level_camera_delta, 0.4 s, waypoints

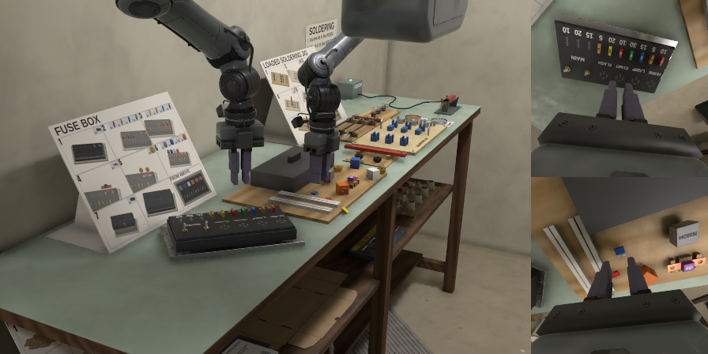R 145 590 1713, -2 100 -5, 58 5 81, 28. L -52 498 1439, 0 100 -1, 96 1 29, 14. Base. Camera 649, 0 33 95, 100 -1 0

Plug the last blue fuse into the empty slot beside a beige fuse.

R501507499505486498500 L500500500 B500500500
